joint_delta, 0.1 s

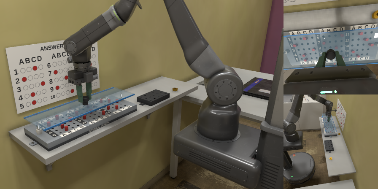R joints -33 42 82 0 57 33, 536 230 109, 0 0 -100, 0 -100 0, 31. Torso joints 487. Base. Camera -270 814 498, 61 -71 -36, -76 -65 1

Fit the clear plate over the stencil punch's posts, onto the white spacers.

R500504502500494500469
